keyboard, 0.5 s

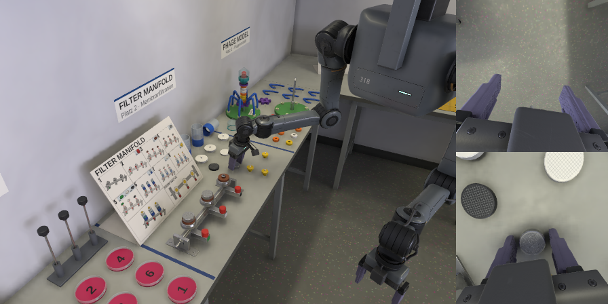R 31 888 1227, -17 98 12, 59 0 81, 53. L 411 842 564, 0 100 0, -65 0 76, 94. Base. Camera 904, 0 56 83, 100 0 0

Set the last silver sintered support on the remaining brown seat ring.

R> x25
